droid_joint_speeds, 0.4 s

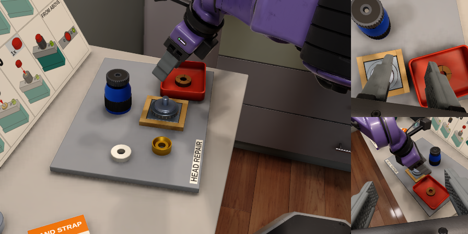R joints 142 74 68 143 98 43 1, 380 -63 310, 43 76 -50, 87 -48 2, 94. L joints 116 40 63 118 -84 -67 -100, 515 87 102, 44 -16 -89, -34 -94 0, 46. Torso joints 728. Base. Camera 415 803 570, 8 -77 -64, -99 -16 6

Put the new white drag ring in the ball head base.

[0.00, 0.01, 0.00, 0.00, 0.00, 0.00, 0.00, 0.00, 0.08, 0.43, -0.17, -0.09, -0.03, -0.10, -0.01, 0.46, 0.000, 0.000, 0.000, 0.000]
